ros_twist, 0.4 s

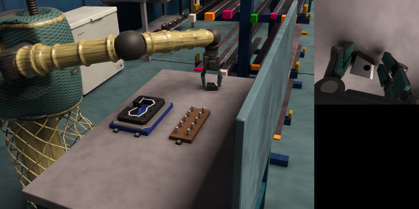R 833 218 30, 0 0 -100, 98 21 0, 63. Base. Camera 1035 -1237 687, -29 84 -47, 95 29 -8

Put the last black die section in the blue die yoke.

twist: {linear: {x: -0.001, y: 0.001, z: 0.001}, angular: {x: 0.00, y: 0.00, z: 0.00}}
gripper: {position: 0.036}
cmd_vel: {linear: {x: 0.000, y: 0.000}, angular: {z: 0.000}}
